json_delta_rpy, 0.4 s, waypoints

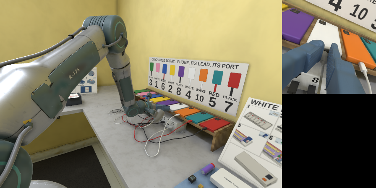R 550 558 114, 94 30 -19, 32 -94 11, 10. Base. Camera 225 -164 426, 21 94 -28, 98 -21 4

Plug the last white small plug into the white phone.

{"arm": {"position": {"x": 4.2, "y": 1.7, "z": 0.9}, "rotation": {"roll": -0.8, "pitch": -0.1, "yaw": 0.0}, "grip": 0.08}, "base": {"forward": 0.2, "left": -0.4, "turn_left": 0.0}}
